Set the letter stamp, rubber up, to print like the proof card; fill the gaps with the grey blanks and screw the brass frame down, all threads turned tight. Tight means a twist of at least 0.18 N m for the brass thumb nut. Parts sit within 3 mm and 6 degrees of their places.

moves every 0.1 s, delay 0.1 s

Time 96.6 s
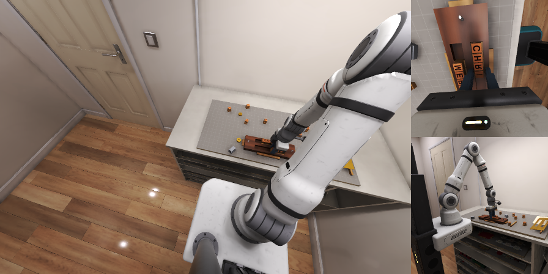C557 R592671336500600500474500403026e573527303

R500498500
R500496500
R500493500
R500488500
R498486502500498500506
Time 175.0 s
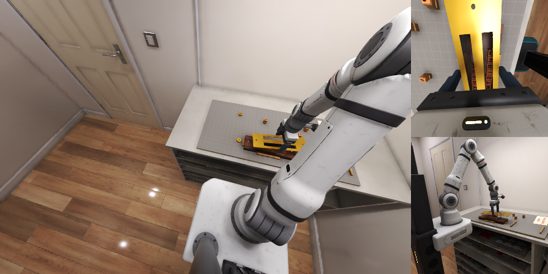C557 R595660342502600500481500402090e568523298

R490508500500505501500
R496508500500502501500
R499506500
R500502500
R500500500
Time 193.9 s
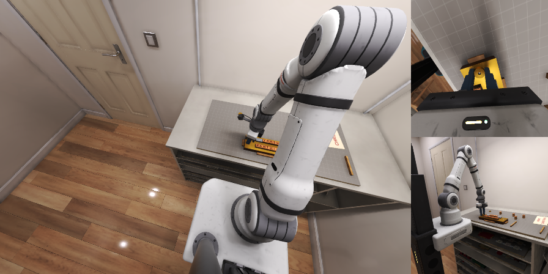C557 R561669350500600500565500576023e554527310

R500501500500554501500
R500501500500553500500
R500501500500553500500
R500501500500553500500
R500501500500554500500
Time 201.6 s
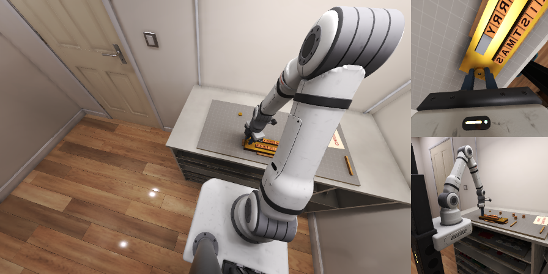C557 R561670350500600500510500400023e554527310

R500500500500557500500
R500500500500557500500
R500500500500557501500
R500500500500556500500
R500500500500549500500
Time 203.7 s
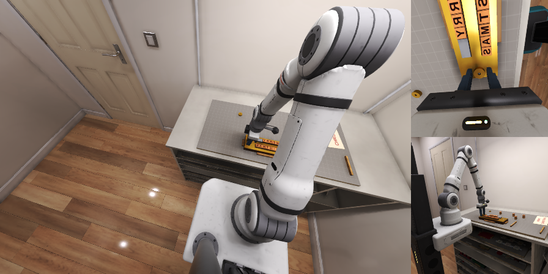C557 R561670350500600500490500401033e554527310

R500500500500443500500
R500500500500443500500
R500500500500443500500
R500500500500442500500
R500500500500442500500
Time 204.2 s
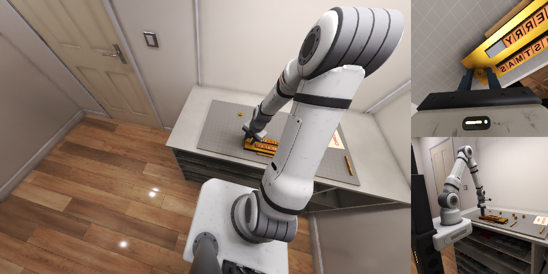C557 R561670350500600500580500441033e554527310

R500500500500443500500
R500500500500443500500
R500499499500443500500
R500499499500443500500
R500500500500443500500
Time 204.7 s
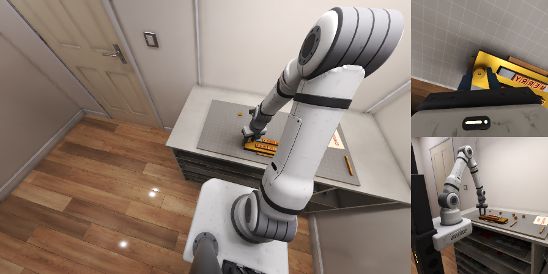C557 R561670350499600500592501539033e554527310

R500500501501443500500
R500500500501443500500
R500500499500443500500
R500500500500443499500
R500500501500443500500
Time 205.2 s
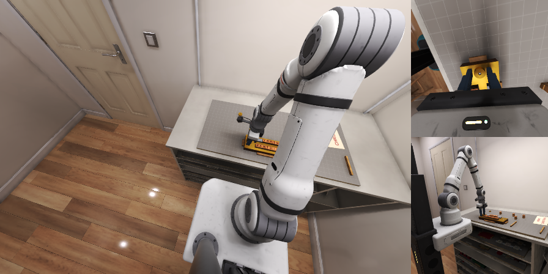C557 R561670350499600499513501599033e554527310

R500499500500443500500
R500499499501444500500
R500500500501451500500
R500500500500461500467
R500500500500478500500
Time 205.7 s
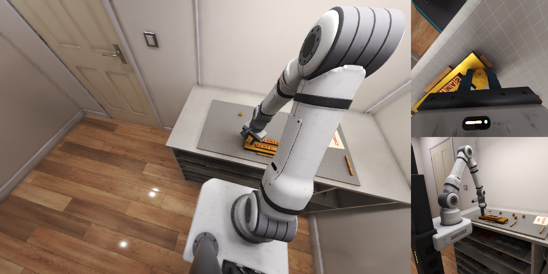C557 R561670350500600500427500568033e554527310

R500500500500495500500
R500500500500514500500
R500500500500529500500
R500500500500543500500
R500500500500552500500
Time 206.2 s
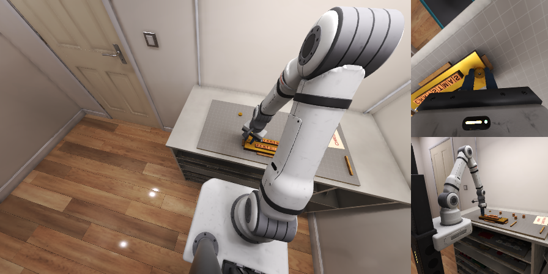C557 R561670350500600500438500578023e554527310

R500500500500556500500
R500500500500557500500
R500500500500557500500
R500500500500558500500
R500500500500558500500
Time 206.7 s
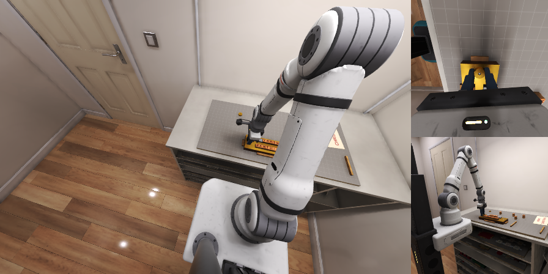C557 R561670350500600500524500597023e554527310

R500500500500557501500
R500500500500557501500
R500500500500557500500
R500500500500557500500
R500500499500557501500
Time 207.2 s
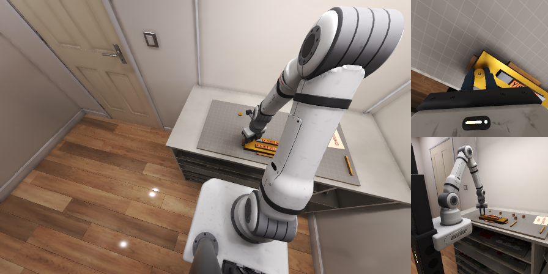C557 R561670350500600500598500518023e554527310

R500500499500557501500
R500500499500558501500
R500500500500558501500
R500500500500557501500
R500500500500557501500
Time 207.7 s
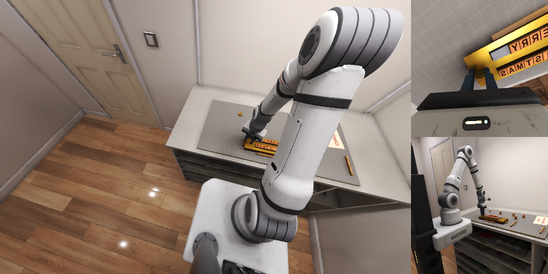C557 R561670350500600500566500425023e554527310

R500500500500557501500
R500500500500557501500
R500500500500557500500
R500500500500557500500
R500500500500557500500
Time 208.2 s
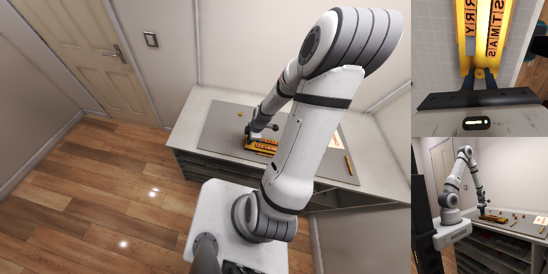C557 R561670350500600500469500405023e554527310

R500500500500557500500
R500500500500556500500
R500500500500549500500
R500500500500539501500
R500500500500522501500
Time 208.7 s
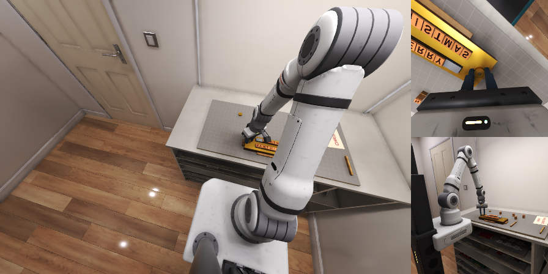C557 R561670350500600500404500471023e554527310

R500500500500508500500
hold
hold
R500500500500500500510
R500500500500498500500
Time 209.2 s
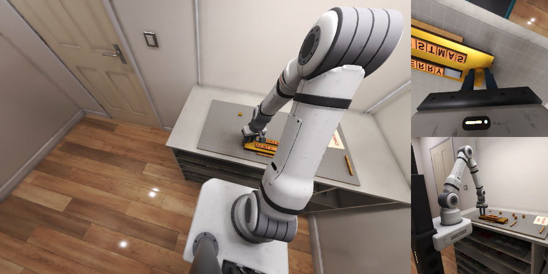C557 R561670350500600500401500483023e554527310

R500500500500485500500
R500500500500471500500
R500500499500457500500
R500500499500448500500
R500500500500444500500
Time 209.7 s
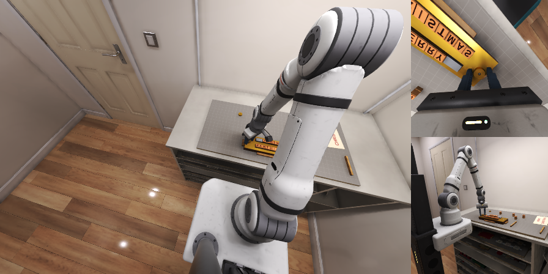C557 R561670350500600500427500432033e554527310

R500500500500443500500
R500500500500443500500
R500500500500443500500
R500500500500443500500
R500500500500442500500
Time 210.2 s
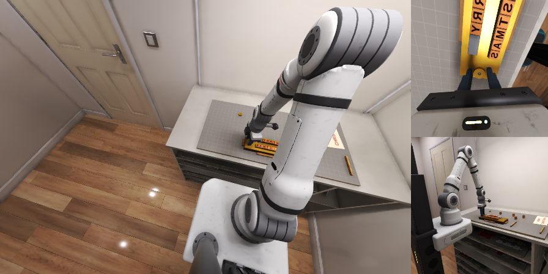C557 R561670350499600500511500401033e554527311

R500500500500442500500
R500500500500443500500
R500500500500443500500
R500500500500443500500
R500500500501443500500
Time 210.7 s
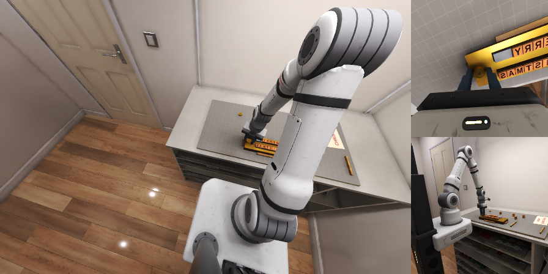C557 R561670350500600499595500468033e554527311

R500500501501443500500
R500500500500443500500
R500500500500443500500
R500500500500443500500
R500500500500443500500
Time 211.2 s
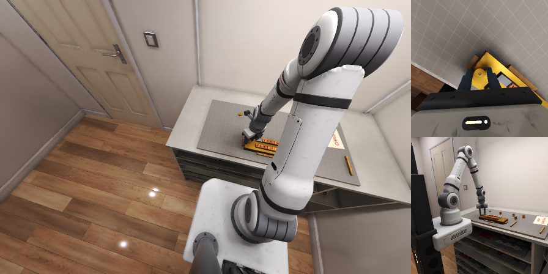C557 R561670350499600500576501565033e554527311

R500500500500442500500
R500500500500442500500
R500500500501443500500
R500500500501443500500
R500500500500443500500
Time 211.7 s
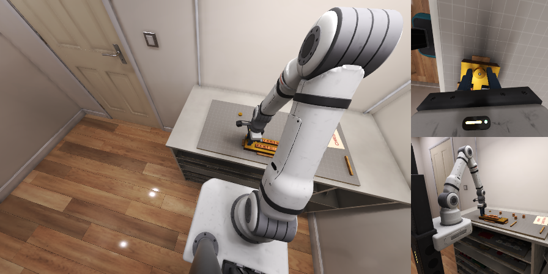C557 R561670350499600500482500598033e554527310

R500500500500444500500
R500500500500451500500
R500500500500462500467
R500500500500478500500
R500500500501494500500
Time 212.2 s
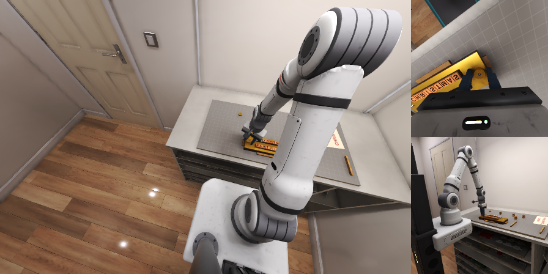C557 R561670350499600499419500559031e554527311

R500500500501513500500
R500500500500530500500
R500500500500544500500
R500500500500552500500
R500500500500556500500
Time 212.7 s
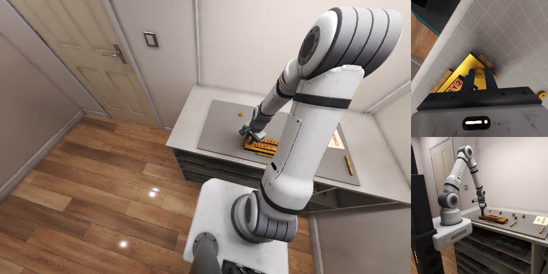C557 R561670350500600500463500593023e554527311

R500500500500557500500
R500500500500558500500
R500500499500558500500
R500500499500557501500
R500500499500557501500
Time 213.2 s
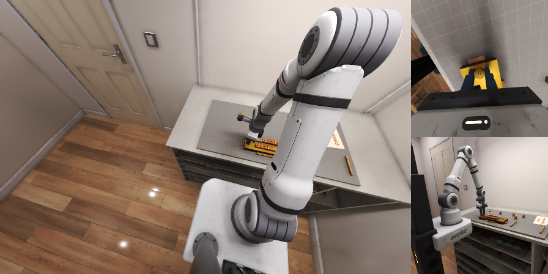C557 R561670350500600500561500579023e554527310

R500500499500557500500
R500500499500557500500
R500500499500557500500
R500500499500557500500
R500500499500557500500
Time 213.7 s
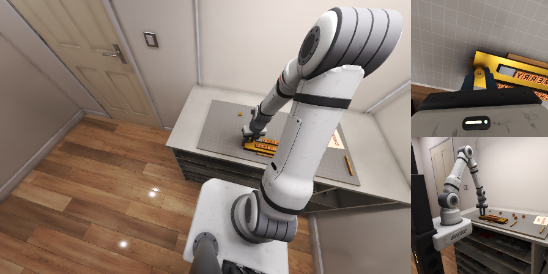C557 R561670350500600500599500488023e554527311

R500500499500557501500
R500500499500558501500
R500500499500558501500
R499500499500557501500
R499500499500557500500
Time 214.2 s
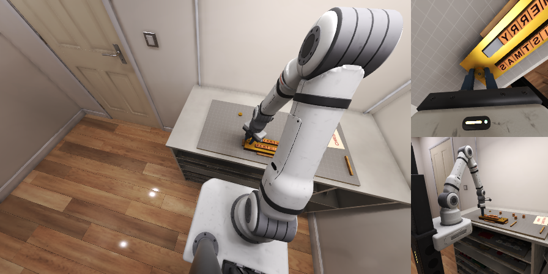C557 R561670350500600500540500408023e554527310

R499500499500557500500
R499500499500557500500
R499501500500558501500
R499501500500558501500
R499501500500557500500
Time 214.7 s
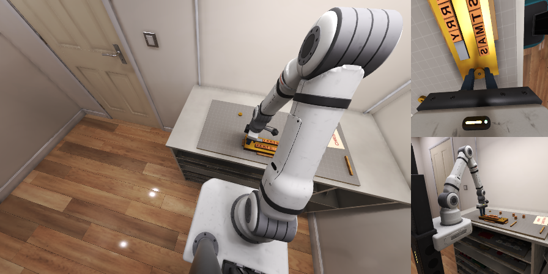C557 R561670350500600500441500419023e554527311

R499501500500555500500
R500501500500549500500
R500501500500539500500
R500501500500523500500
hold
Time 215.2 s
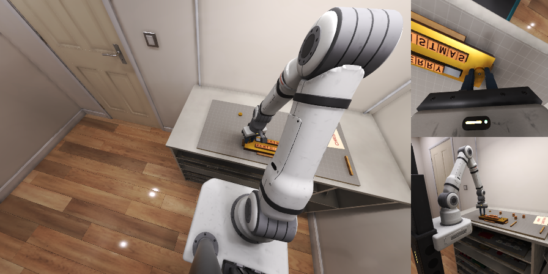C557 R561670350500600500402500482023e554527311

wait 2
R500501500500500500510
R500501500500497500500
R500501500500485500500
R500501500500470500500
R499501500500456500500
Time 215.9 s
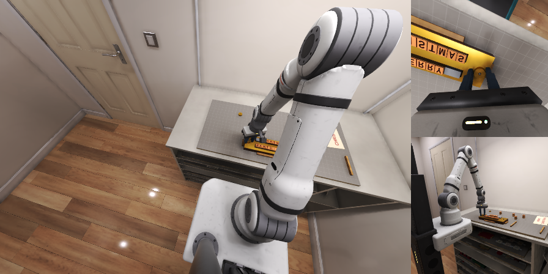C557 R561670350500600500405500470033e554527311

R500501500500447500500
R500501500500442500500
R500501500500442500500
R500501500500442500500
R501501500500442500500
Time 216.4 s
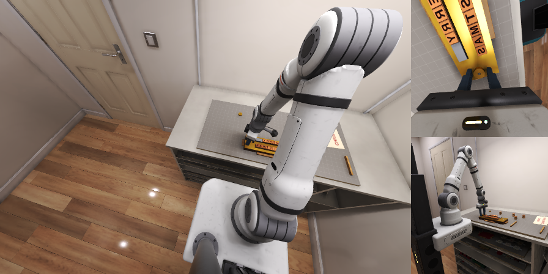C557 R561670350500600500470500405033e554527311

R500501500500442500500
R500501500500442500500
R501501501500442500500
R501501501500442500500
R500501500500442500500
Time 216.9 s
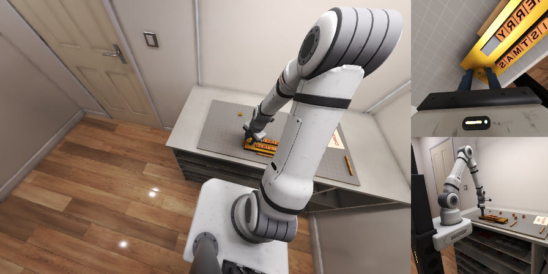C557 R561670350500600500568500427033e554527311

R500501500500442500500
R500501500500442500500
R499501500500442500500
R499501500500442500500
R500501500500442500500
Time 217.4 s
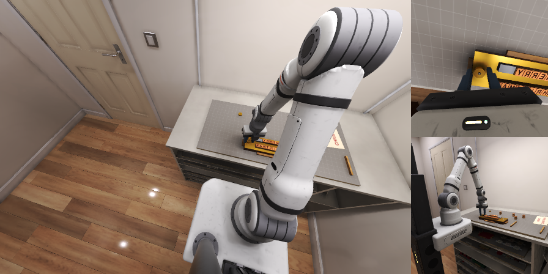C557 R561670350500600500597500522033e554527311

R500501501500442500500
R500501501500442500500
R500501500500442500500
R500501500500443500500
R500501499500451500500
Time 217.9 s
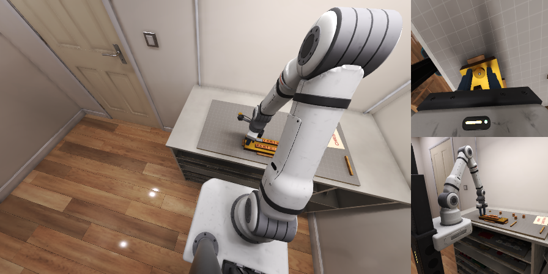C557 R561670350500600500530500596033e554527311

R500501500500461500467
R500501500500477500500
R500501500500494500500
R500501500500513500500
R500501500500529500500
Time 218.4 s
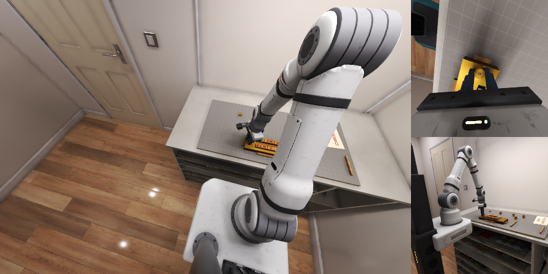C557 R561670350500600500486500599023e554527311

R500501500500541500500
R500501500500548500500
R500501500500551500500
R500501499500552500500
R500501499500552500500
